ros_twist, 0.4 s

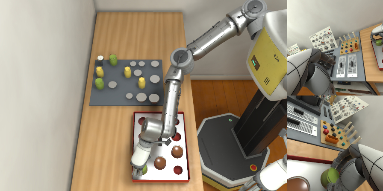R 722 206 66, 0 0 -100, 70 71 0, 36, tips 14 23 134, 26 76 135, 7 76 135, -11 46 60. L 384 449 362, 0 0 -100, -95 -30 0, 104, tips 9 10 133, 25 -112 135, 6 -113 135, -11 -113 131. Base. Camera 809 595 1268, -13 -54 -83, -97 24 0

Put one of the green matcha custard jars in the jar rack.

right_twist: {linear: {x: -0.001, y: 0.000, z: 0.000}, angular: {x: 0.00, y: 0.00, z: 0.00}}
right_gripper: {position: 0.039}
right_thumb: {thumb_x: -0.002, thumb_y: -0.055, thumb_z: 0.012}
right_index: {index_x: 0.003, index_y: 0.029, index_z: 0.006}
right_middle: {middle_x: 0.000, middle_y: 0.034, middle_z: 0.011}
right_ring: {ring_x: 0.000, ring_y: 0.000, ring_z: 0.000}
left_twist: {linear: {x: 0.000, y: 0.000, z: 0.000}, angular: {x: 0.00, y: 0.00, z: 0.00}}
left_gripper: {position: 0.104}
left_thumb: {thumb_x: 0.000, thumb_y: 0.000, thumb_z: 0.000}
left_index: {index_x: 0.000, index_y: 0.000, index_z: 0.000}
left_middle: {middle_x: 0.000, middle_y: 0.000, middle_z: 0.000}
left_ring: {ring_x: 0.000, ring_y: 0.000, ring_z: 0.000}
cmd_vel: {linear: {x: 0.000, y: 0.000}, angular: {z: 0.000}}
